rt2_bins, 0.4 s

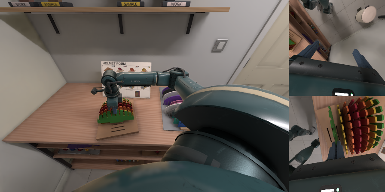R 470 -206 154, 5 7 -100, 84 -55 1, 3. L 271 330 458, 1 0 -100, 0 100 0, 110. Base. Head -45 41. Camera 89 -60 584, 54 -54 -65, -71 -71 0

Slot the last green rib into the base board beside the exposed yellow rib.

0 129 128 123 128 128 128 255 128 128 128 128 128 128 0 128 128 128 128 128
